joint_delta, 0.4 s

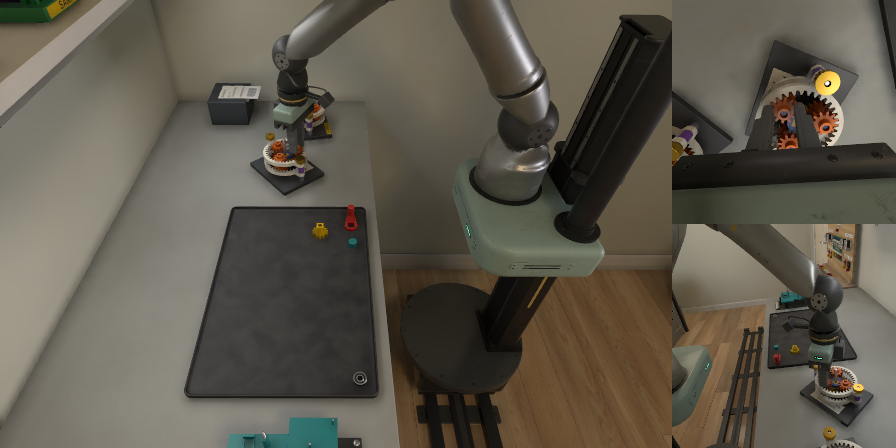R joints -8 31 -25 104 17 48 -1, 535 -96 78, 0 0 -100, 41 91 0, 22. Torso joints 513. Base. Camera 441 762 662, 0 -71 -71, -100 0 1

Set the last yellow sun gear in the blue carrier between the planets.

R495486495494491519507499 B500500500
